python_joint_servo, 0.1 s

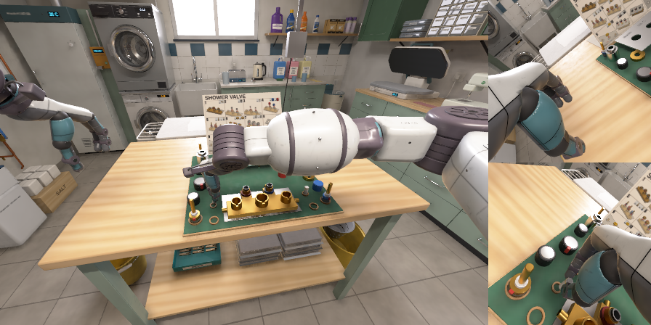R joints 123 38 -96 118 55 -71 73, 697 8 69, 0 2 -100, 96 27 0, 0, tips 21 42 153, 24 72 155, 9 54 86. L joints 97 61 -41 113 69 -89 32, 722 318 236, 1 -1 -100, -98 18 -1, 75, tips 21 -11 154, 30 -105 155, 6 -106 154. Torso joints 392. Base. Head -10 33. Camera 238 -15 482, 83 -14 -55, -17 -99 0
right.servo_j([2.145, 0.656, -1.670, 2.058, 0.955, -1.232, 1.270])
right.gripper.move(0.000)
right.move_thumb(0.021, 0.042, 0.153)
right.move_index(0.024, 0.072, 0.155)
right.move_middle(0.009, 0.054, 0.086)
left.servo_j([1.689, 1.057, -0.713, 1.972, 1.196, -1.552, 0.552])
left.gripper.move(0.075)
left.move_thumb(0.021, -0.011, 0.154)
left.move_index(0.030, -0.105, 0.155)
left.move_middle(0.006, -0.106, 0.154)
torso.move(0.392)
base.move(0.000, 0.000, 0.000)
head.move(-0.173, 0.577)

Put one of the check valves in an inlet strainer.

right.servo_j([2.171, 0.716, -1.647, 2.067, 1.008, -1.232, 1.203])
right.move_thumb(0.022, 0.050, 0.151)
right.move_index(0.025, 0.063, 0.153)
right.move_middle(0.009, 0.054, 0.082)
left.servo_j([1.690, 1.056, -0.714, 1.972, 1.195, -1.553, 0.553])
left.move_thumb(0.022, -0.010, 0.154)
left.move_index(0.030, -0.106, 0.155)
head.move(-0.173, 0.579)
